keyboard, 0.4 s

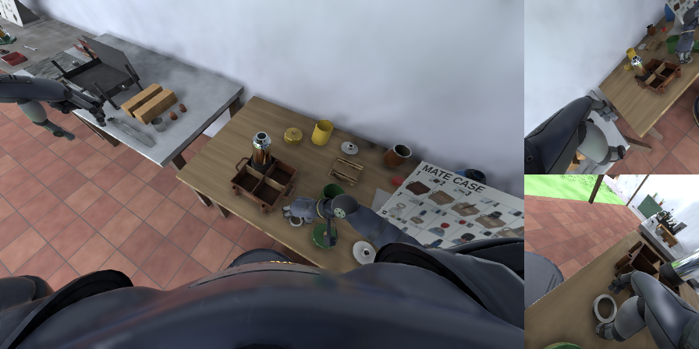R 134 676 191, 0 100 0, -94 0 34, 65, tips 15 7 125, 24 87 126, 6 87 125, -10 40 66, -21 39 60. L -423 303 305, 0 100 0, -71 0 -71, 53, tips 15 -13 125, 24 -80 126, 7 -81 126, -10 -40 66, -22 -39 59. Base. Head -5 60. Camera 704, 0 87 50, 100 0 0

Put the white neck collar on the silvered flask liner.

R> f11
